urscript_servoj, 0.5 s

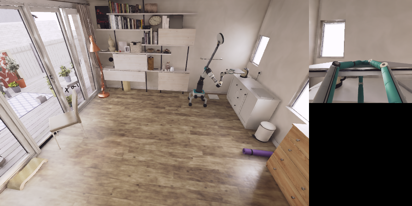R joints 59 37 -56 127 -43 -64 -164, 722 -102 1072, 94 6 34, 23 -85 -47, 12, tips 0 0 197, 2 6 198, -26 16 198. Torso joints 149. Base. Camera -743 -3575 2214, -12 83 -54, 99 14 0
servoj([1.0267, 0.6526, -0.9778, 2.2091, -0.7465, -1.1093, -2.8595])
rq_move(238)
set_thumb([0.000, 0.000, 0.197])
set_index([0.002, 0.006, 0.198])
set_middle([-0.026, 0.016, 0.198])
set_torso([0.149])
set_base([0.000, 0.000, 0.0000])

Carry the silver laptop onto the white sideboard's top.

servoj([1.0206, 0.6512, -0.9738, 2.1961, -0.7834, -1.0916, -2.8369])
rq_move(203)
set_thumb([0.000, 0.023, 0.186])
set_index([-0.029, -0.016, 0.179])
set_middle([0.014, -0.009, 0.183])
set_base([0.020, 0.009, -0.0146])
